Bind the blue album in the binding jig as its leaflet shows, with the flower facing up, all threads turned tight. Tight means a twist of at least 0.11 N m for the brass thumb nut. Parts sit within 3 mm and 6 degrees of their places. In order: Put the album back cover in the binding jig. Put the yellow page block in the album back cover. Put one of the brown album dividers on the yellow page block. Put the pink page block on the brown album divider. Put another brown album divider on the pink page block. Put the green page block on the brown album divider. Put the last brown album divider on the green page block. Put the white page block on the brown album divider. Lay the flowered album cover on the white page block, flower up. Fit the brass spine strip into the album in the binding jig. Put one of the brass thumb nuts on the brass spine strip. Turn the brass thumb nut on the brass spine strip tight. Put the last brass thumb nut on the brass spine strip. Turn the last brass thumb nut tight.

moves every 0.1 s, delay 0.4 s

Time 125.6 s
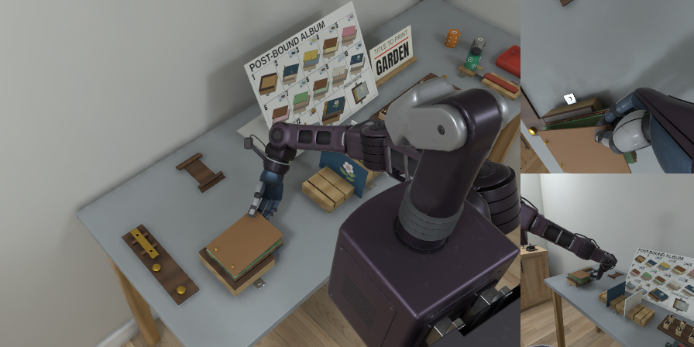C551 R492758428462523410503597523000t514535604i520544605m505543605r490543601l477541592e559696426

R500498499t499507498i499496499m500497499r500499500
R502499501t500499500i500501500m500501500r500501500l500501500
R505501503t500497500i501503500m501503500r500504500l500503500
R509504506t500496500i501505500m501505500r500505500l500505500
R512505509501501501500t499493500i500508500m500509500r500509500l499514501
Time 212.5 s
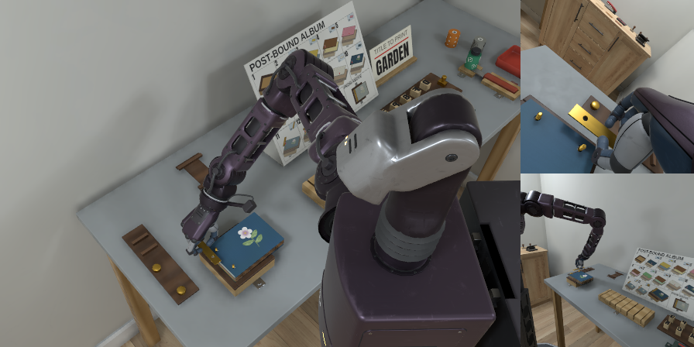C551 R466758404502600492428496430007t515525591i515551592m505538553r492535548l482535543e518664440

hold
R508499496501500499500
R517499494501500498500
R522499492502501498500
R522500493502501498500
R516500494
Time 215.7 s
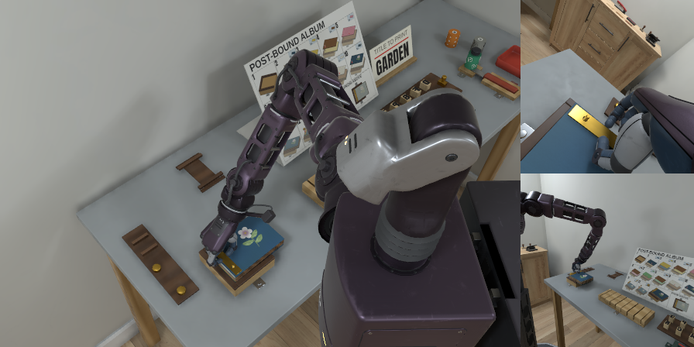C551 R476762400506600495428500430008t514524591i515551592m505538553r491536547l482535543e520664440

R500498498500499500500t500499500i500502500m500500505l500499502
R499491498500495500500m500499504l500500501
R498484499501491501500m500499504r500500502l501500501
R489482498501487501500
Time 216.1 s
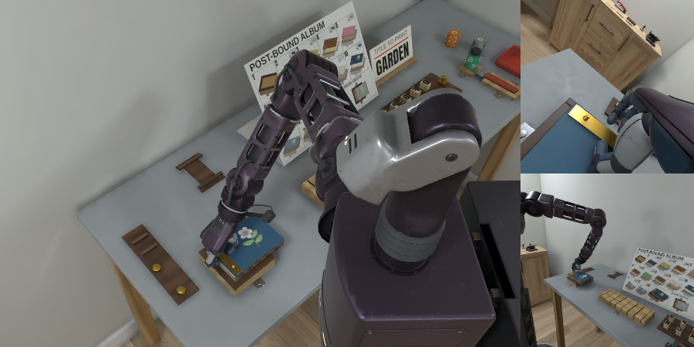C551 R476762400506600495428500430016t514519591i514559592m505538557r492534550l482533547e520664440

R479485498501485501500r500500502l501500501
R464492499501483501500l500500502
R454500498501483502500r500500501
R449503498500483502500
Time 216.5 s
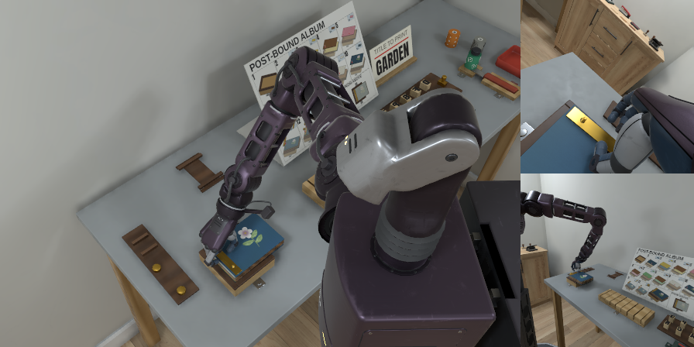C551 R476758400505600496435500424017t514518591i514560592m505537562r491534554l482533548e520661441

R449503498501484502500
R449504499501484502500
R453508499501484502500
R465516499501485502500
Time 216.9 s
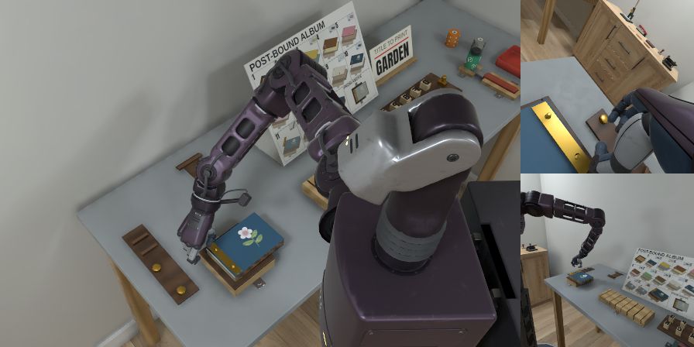C551 R460756400504600498455500411018t514518591i514560592m505537562r491534555l482533550e509667437

R477523499502487502500
R491527499502490501500
R498525499501493501500
R501515500501496501500
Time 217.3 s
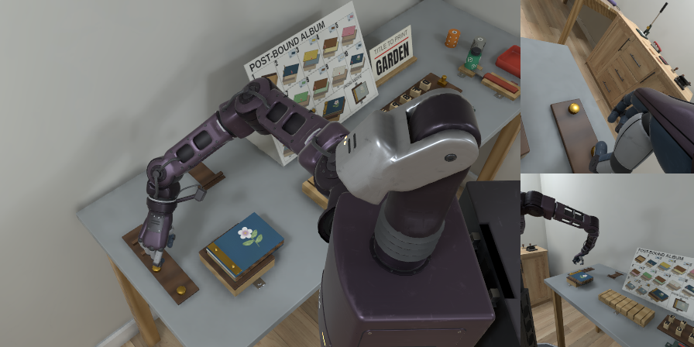C551 R440759400502600499477499403018t514518591i514560592m505537562r491534555l482533550e493677426

hold
hold
R501499499
hold
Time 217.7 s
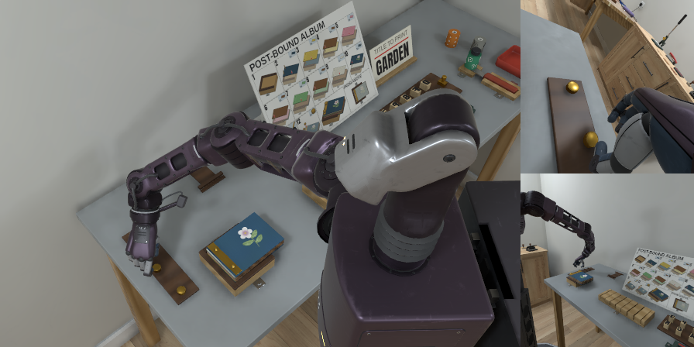C551 R436769400500600499490500400018t514518591i514560592m505537562r491534555l482533550e486685416

hold
R501499499
hold
hold
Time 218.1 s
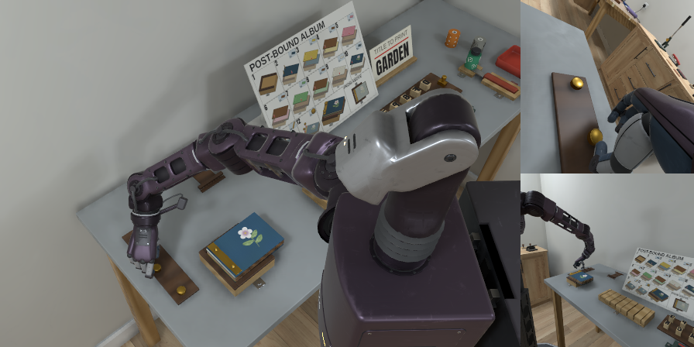C551 R436770400500600500491500400018t514518591i514560592m505537562r491534555l482533550e486685416

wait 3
R502500500
hold
hold
R501499499
hold
R501500499
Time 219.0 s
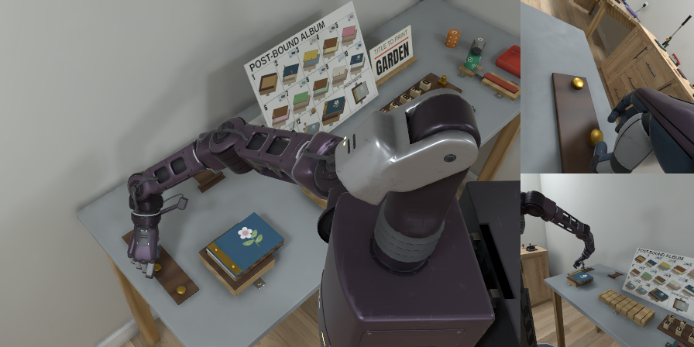C551 R436770401500600500491500400018t514518591i514560592m505537562r491534555l482533550e487685416

R500505500
R500510501
R501512500
R501511499
R501507499500500500500
R501502499
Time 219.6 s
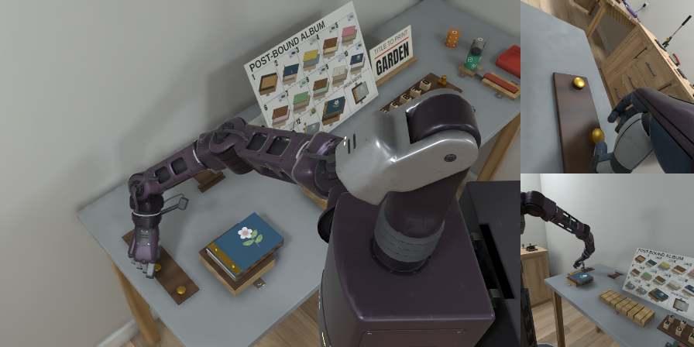C551 R436771401500600500491500400018t514518591i514560592m505537562r491534555l482533550e486687414

hold
Rt501505500i501495500
hold
Ri500495500
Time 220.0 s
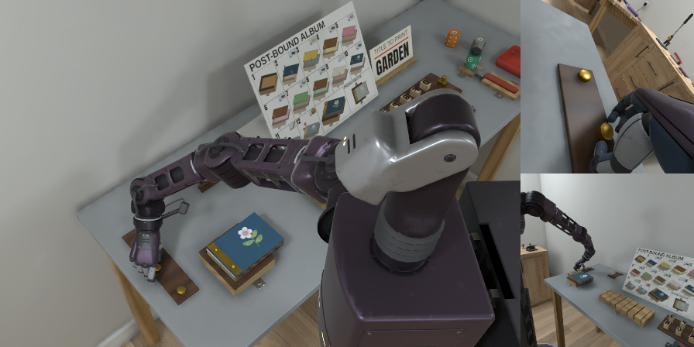C551 R436775401500600500491500400018t514518591i514560592m505537562r491534555l482533550e485690411

Ri500495500
Rt500502500i500495500
Ri501495500
Rt499499499i500498499
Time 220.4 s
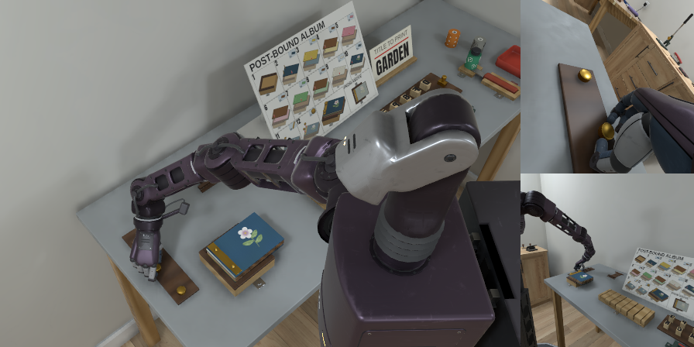C551 R436775401500600500491500400011t515523591i515556592m505537562r491534555l482533550e485690411

Rt500502498i501497498m500500498r500500499l501500499
Rt500506497i501495496m500500497r500500497l501500498
hold
Rt501507498i501493498m500500497l501500498
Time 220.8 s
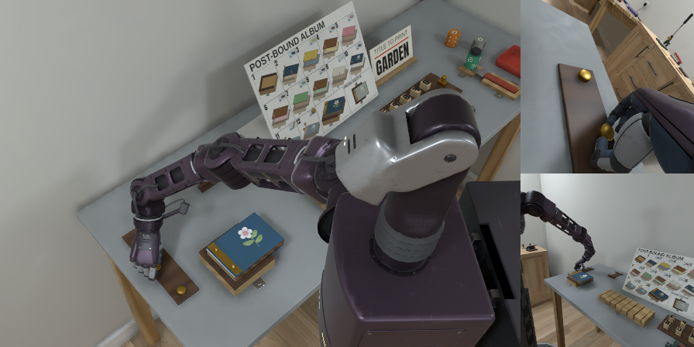C551 R436775401500600500491500400009t514523591i515552593m505537562r491534555l482533550e485690411

Ri501493498m500500497r500500498l501500498
Rr500500498
Rm500500497r500500498l500500498
hold
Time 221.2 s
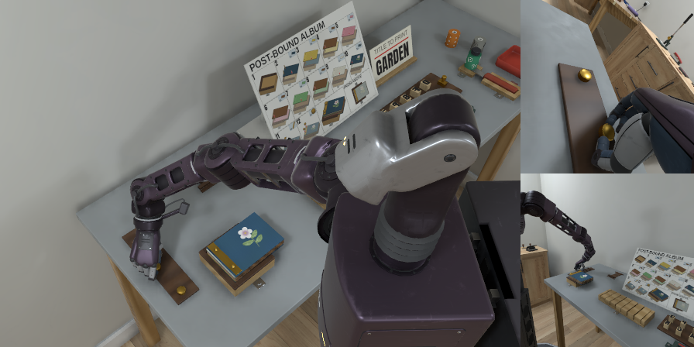C551 R436775401500600500491500400008t514524590i515552591m505537559r492534553l482533548e485690411

R501498499m500500498r500500498l500500498
R501490499m500500498r500500498
R500480499
R501467499
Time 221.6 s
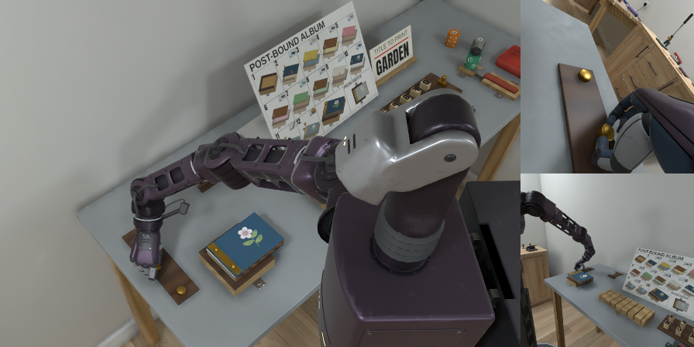C551 R436775401500600500491500400008t515524591i515552592m506537555r492533551l482533546e485690411

R503459499500498500500m500501499r500501499l500501499
R508462500500493500500
R514471500500487500500
R517484500499483500500
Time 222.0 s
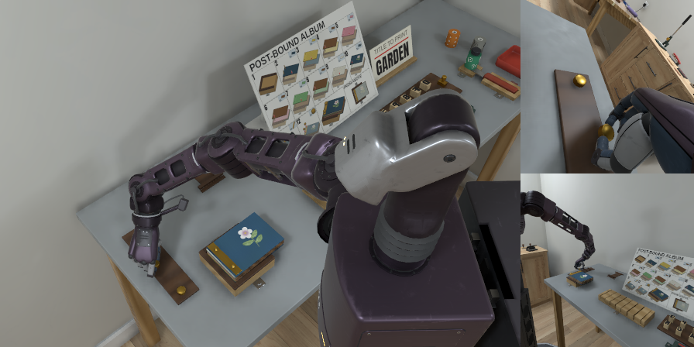C551 R436768401500600500491500400008t515524591i515552592m506537554r492533549l482533544e487684418

R518495500499481499500r500501499l500501499
R518500500500480499500
R519501500500480500500
R519501501500481500500
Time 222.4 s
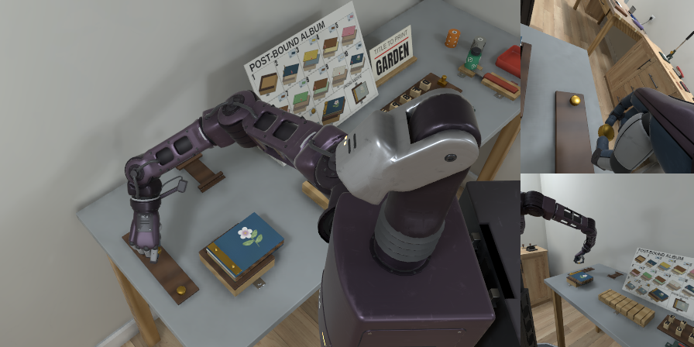C551 R441756401499600500507501400008t515524591i515552592m505538553r492534548l482534544e491675426

R519501501500481500500r499501499
R519501501500481500500
R519501500500481499500
R519501500501481499500
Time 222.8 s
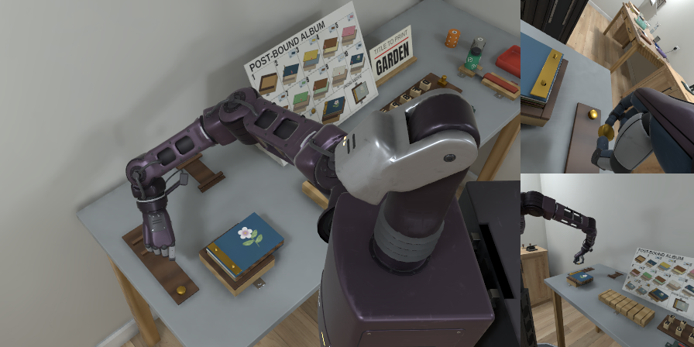C551 R449756402500600500535500406008t515524591i515552592m505538553r492535547l482535543e492675426

R519500500500480500500e500495502
R519500501500480500500e499493502
R519501501500481500500e498491502
R519501500500481500500e495490501
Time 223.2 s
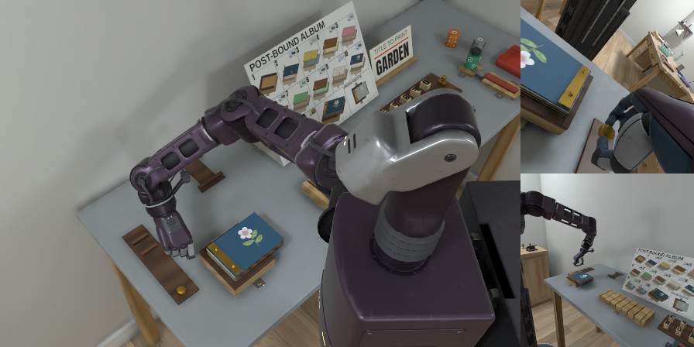C551 R456757402500600500559500419008t515524591i515552592m505538553r491536547l482535543e492674427

R518500500500481500500e496491501
R518500501501482499500e497493501
R517501501501483499500e499495501
R514501500500485500500e499495501
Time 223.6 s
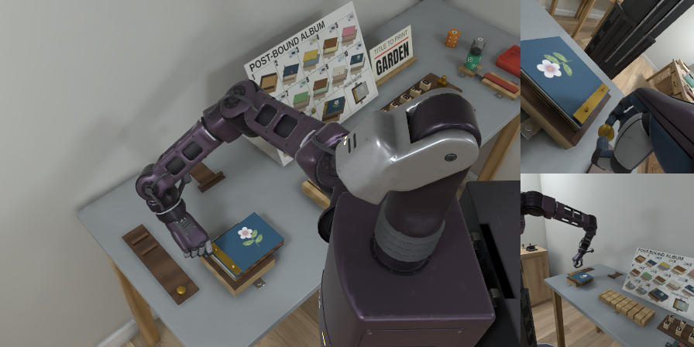C551 R464757403499600500579500439008t515524591i515552592m505538553r491536547l482535543e492671428

R511500500500489500500
R507500500500494500500
hold
hold
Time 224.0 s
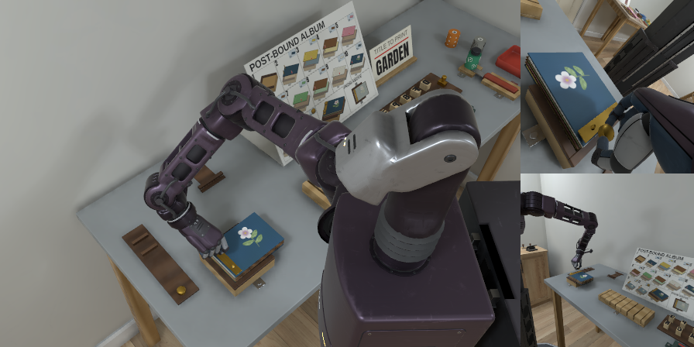C551 R471758403500600500592500461008t515524591i515552592m505538553r491536547l482535543e491668428

hold
R499501502
R499502505
R500503505501501499500
R501503502501502500500
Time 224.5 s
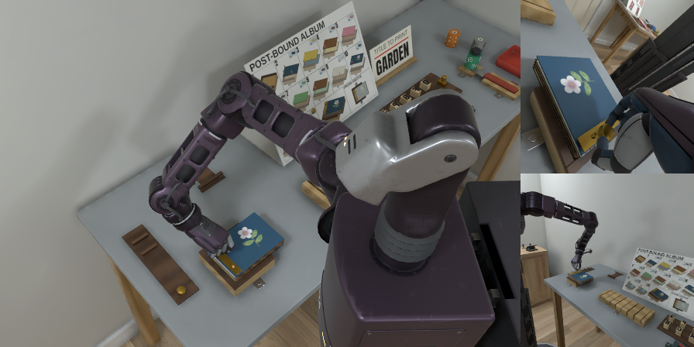C551 R472758404500600500594500466008t515524591i515552592m505538553r491536547l482535543e491668428

R501502500500504500500
R501501499500506500500
R501501499500509500500t502507497
R500501499500510500500
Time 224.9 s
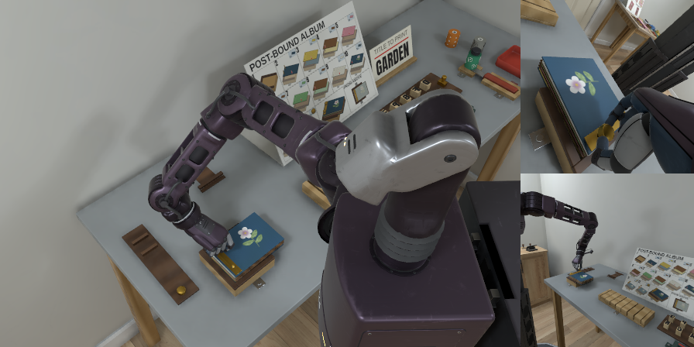C551 R472759406500600500593500464008t515524591i515552592m505538553r491536547l482535543e491668428

R500501499500510500500
R500501499500509500500
hold
hold
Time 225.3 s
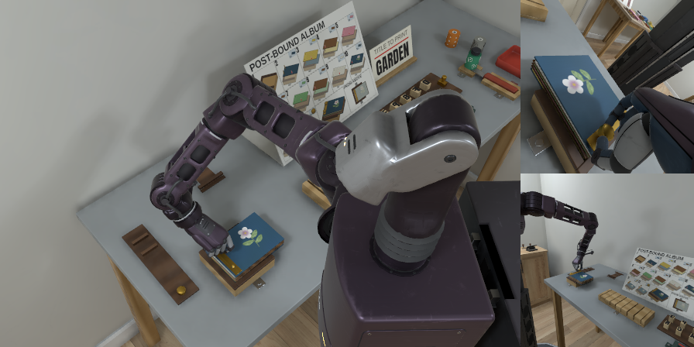C551 R472760406500600500589500454008t516524591i515552592m505538553r491536547l482535543e492669429

hold
R501501499
R501502499
R500502499
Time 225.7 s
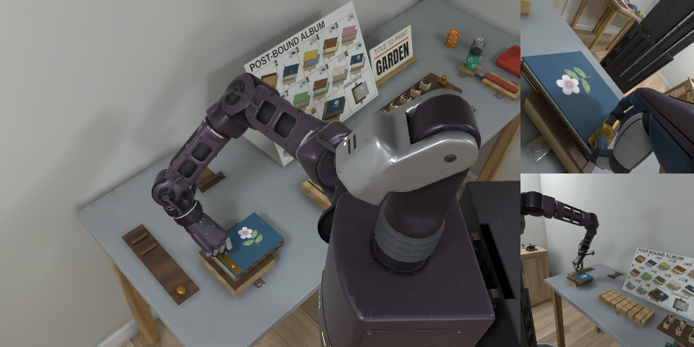C551 R472760406500600500585500447008t516524591i515552592m505538553r491536547l482535543e493669429

R500501499500502500500
R500501499500512501500
R500501499500524501500
R500501500500539500500
R500500500500550500500t500506498
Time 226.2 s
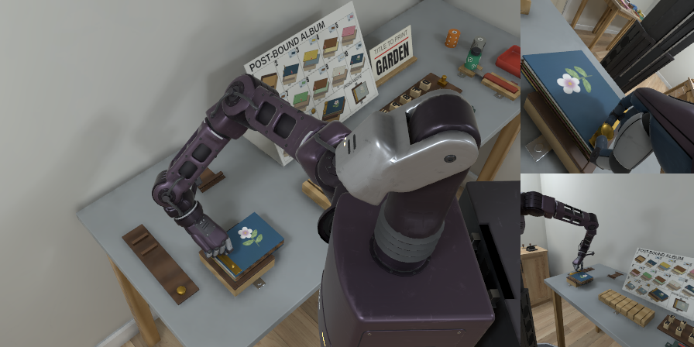C551 R472761406501600500585499447008t516524591i515552592m505538553r491536547l482535543e493669429

R500500500500556500500
R500500500500558500500
R500500501500557500500
R500500501500557500500
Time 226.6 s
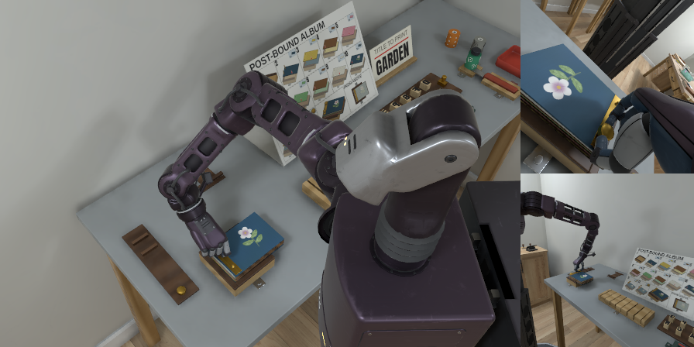C551 R472761406500600500556500417008t516524590i515552592m505538553r491536547l482535543e501668433

R500499501500554501500
R500499500500552501500
R501499500500543500500
R502499500500533499500
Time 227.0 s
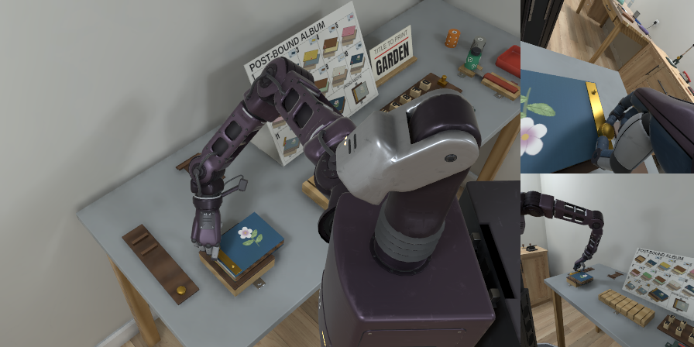C551 R471761406500600500479500402008t515524591i515551592m505538553r491536547l482535543e513664439

R501499500501526499500
R500499499500524500500
R500499499500525501500
R500499498500535501500i501495497
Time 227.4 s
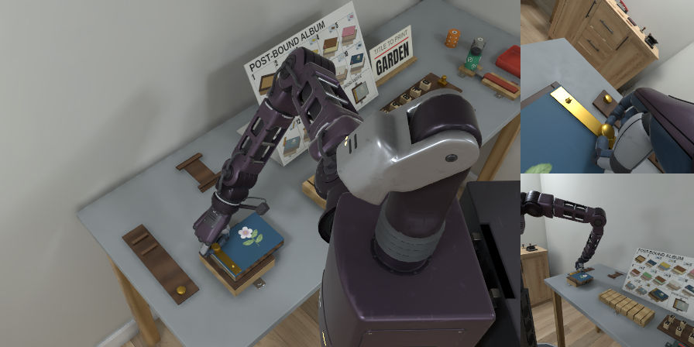C551 R472761406500600500423500437008t515524591i515551592m505538553r491536547l482535543e521663441

R500499498500547500500t501506497i501494497
R500499498500549500500
R501499499501542500500t501505498i501495498
R501499499501525500500t500502499i500498499
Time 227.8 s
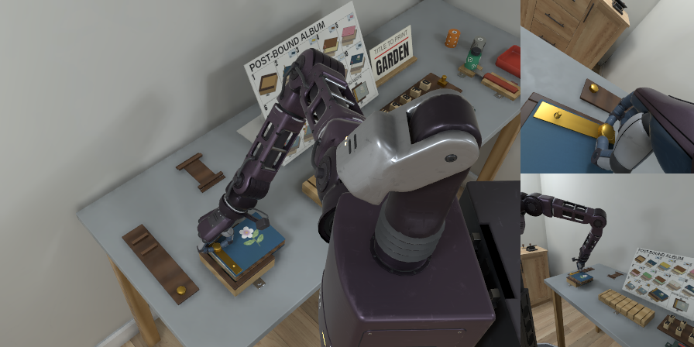C551 R472761407500600500405500469008t515524591i515551592m505538553r491536547l482535543e524665441

R500499499500508500500t500499500i500501500
R500500498500490500500t500497500i500503500
R500499499500477500500t500494501i500504500
R499499499501462500500t499494499i499507499m500499504r500498502l500500501
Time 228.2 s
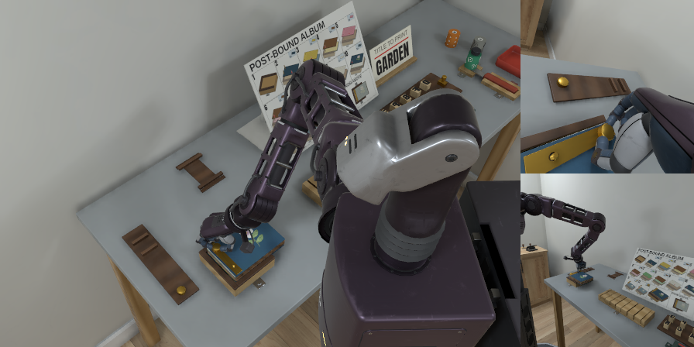C551 R472761407500600500405500530008t515524591i515551592m505538553r491536547l482535543e524671439

R498499499500453500500t499498499m500498506r500499505l500498505
R499499499500458500500m500499506l500499503
R500499499500470500500i500501500m500500505r500500503l501499505
R500500499500477500500m500500504r500500502l501499503
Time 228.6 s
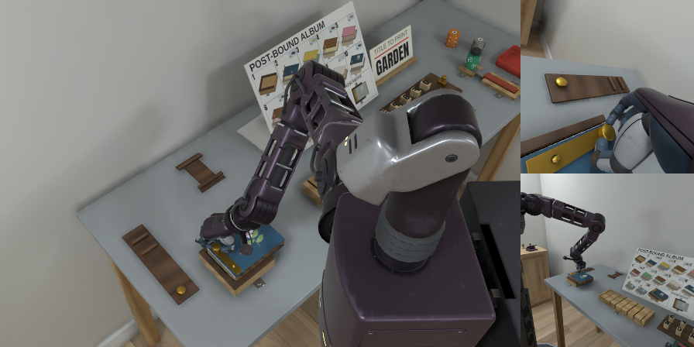C551 R472761407500600500401500512014t515520591i515555592m505538553r491536547l482535543e525667440

R500500499500479499500l501499503
R500500498500479499500r500500502
R498499498500479500500l500500501
R498499499500479500500r500500502
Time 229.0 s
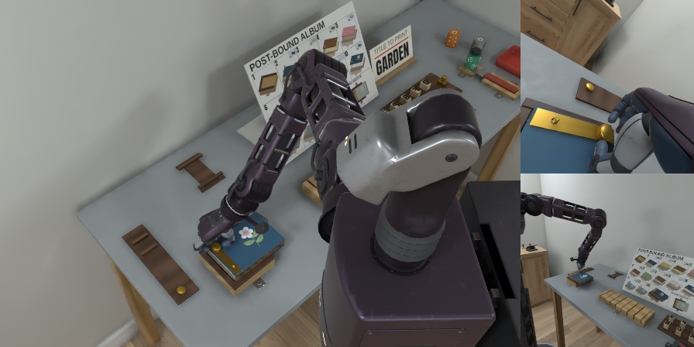C551 R472761406500600500409500459016t514519590i514560591m506536560r491534552l482533547e524664441

R499499499500479500500
R500500499500479500500
R500500499500479500500
R500499498500471499500e484501496
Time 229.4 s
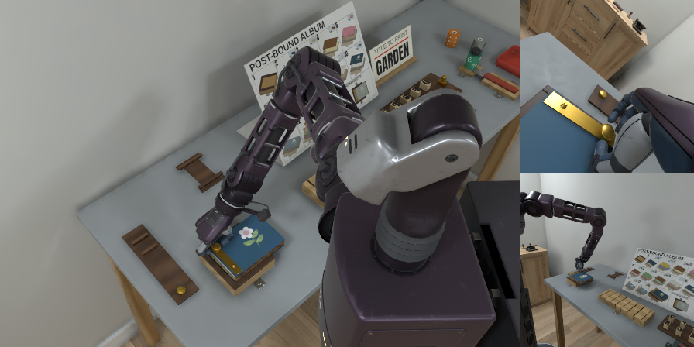C551 R471761406500600500425500434016t514519590i514560591m505536562r491534554l482533550e519662440

R500499498500458499500
R499500498501448500500
R500501498501445500500
R500500498500444500500
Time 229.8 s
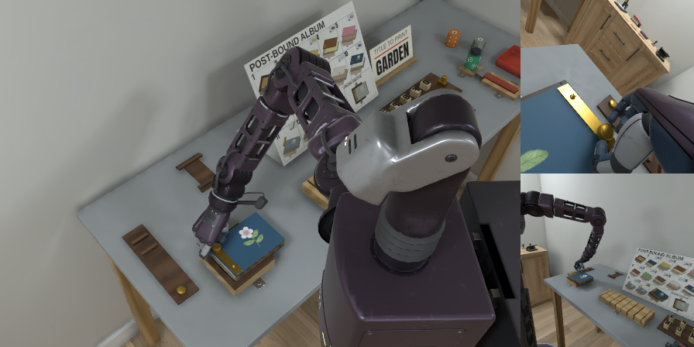C551 R471761406499600500449500414016t514519590i514560591m505536562r491534555l482533550e514662439

R500499498500445499500e464506482
R500499498501444499500
R500499497501444500500
R501500497500447500500
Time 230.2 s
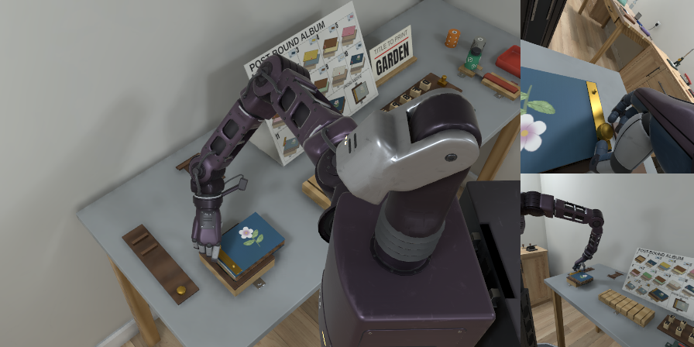C551 R472761406499600500529500404016t514519590i514560591m505536562r491534555l482533550e502666435

R501500498500451500500
R501500498500462500500t500505500i500496500
R501500498500478500500
R501500498501491500500t501504500i501496500
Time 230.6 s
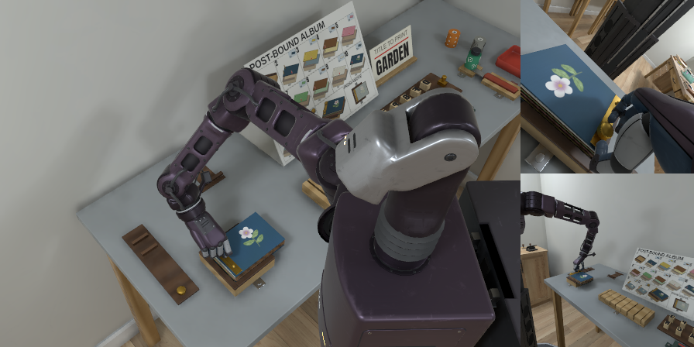C551 R472761406500600500584500445016t514519590i514560591m505536562r491534555l482533550e490667428

Rt501502500i501496500
R501500498500499500500i500498500
Rt500498500i499500500
Rt500499499i500498499m500500499
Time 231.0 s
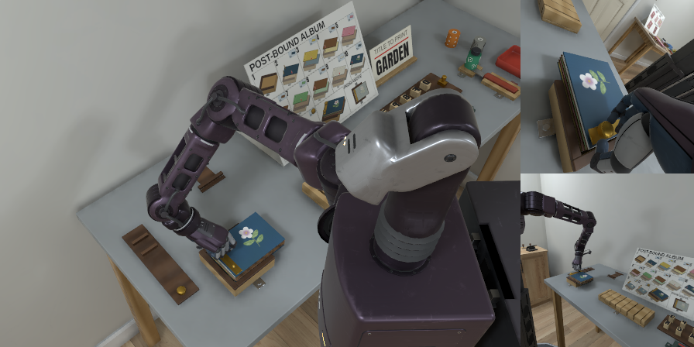C551 R472761406500600500599500488011t514523590i514556591m505536562r491534555l482533550e486667425

R500500499500507500500t500500499m500500498r500500498l501500498
R500500499500518500500m500500497
R499500499500532500500t500502500i501497499m500500497r500500498
R499500499500545500500t500501500i500498499m500500497r500500498l500500498e517499512
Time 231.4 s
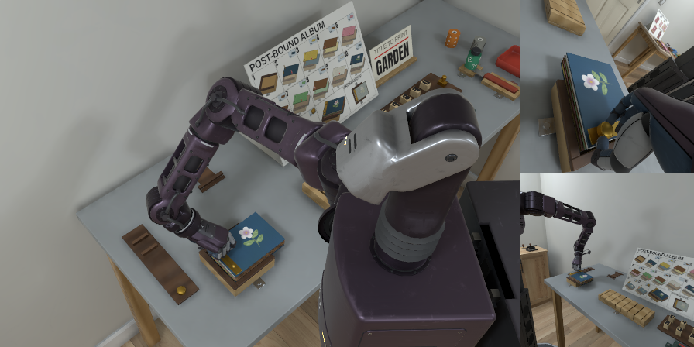C551 R472761406500600500599500489010t515523590i514555591m506536562r491534555l482533550e486667425

R500500500500554500500m500500497r500500498
R500499500500558500500r500500498l500500498
R500499501500557501500t500502499i500498499m500500498r500500498l501501498
R501499501500557501500i500497499m500500498r500500498
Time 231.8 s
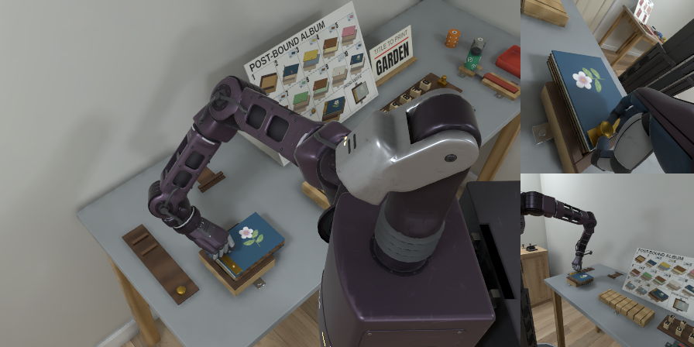C551 R472761405500600500591500458008t515524590i515554591m506536559r491534553l482533548e490667428

R501499500499558501500t501503499m500500498r500501498l500501498
R501499500499558501500t501503499i501497499r500501498
R501499500500555500500m500501498
R501499499500552500500t502506498i501494499r500501498l500501499
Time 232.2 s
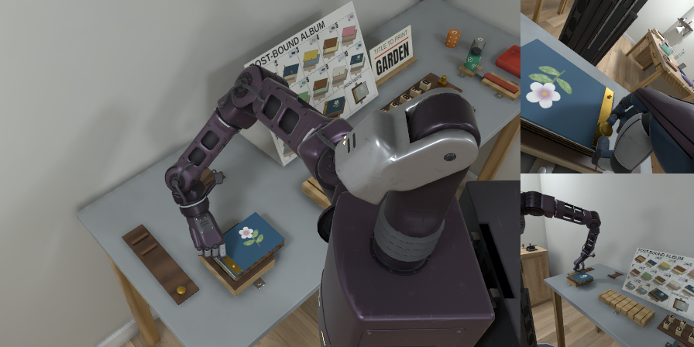C551 R471761406500600501532501405007t514525590i515553590m506536556r492534550l482533546e503665435

R501499498499546501500
R502499498500534501500m500501499l500501499
R502499498500523500500r500501499
R502499497500517500500
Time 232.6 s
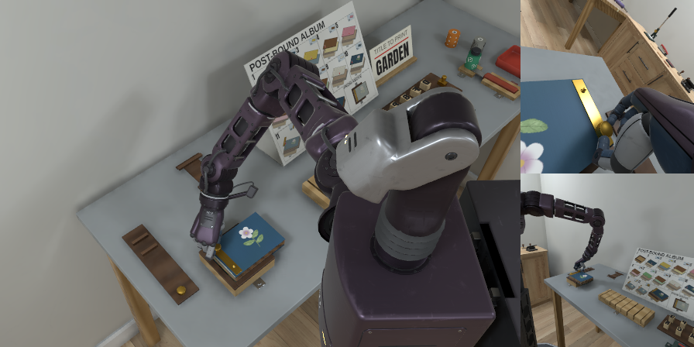C551 R471761407501600500454501411007t514525590i515552590m506537554r492535548l482534544e515662440

R502500497500515500500
R501500498501515500500
R501500497500516500500
R501499497500517500500
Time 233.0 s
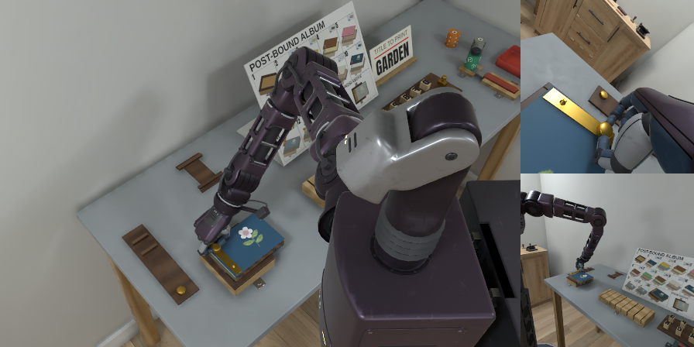C551 R471761407500600500419500441007t514525590i515552591m506538553r492536547l482535543e523663441

R501500497500529500500
R501500497500544500500e503513497
R501499497500548501500
R501499496500543501500t501505498i501495498
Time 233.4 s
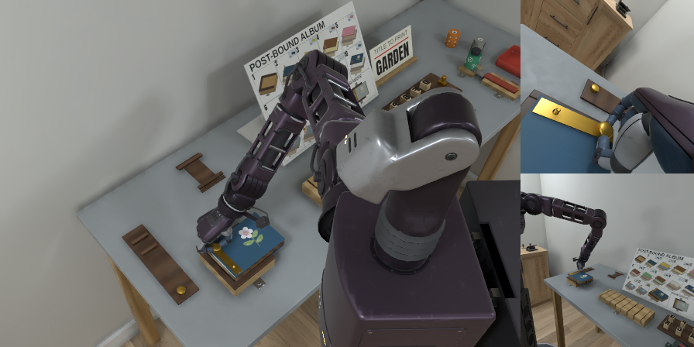C551 R472761407500600500408500461007t514525590i515552591m506538552r492536547l482535543e526665441

R501500496500527500500t500502499i500498499
R500500497500509500500t500499500i500501500
R499500497501491500500t500497501i500503500
R499499497501478500500t500495501i500504500
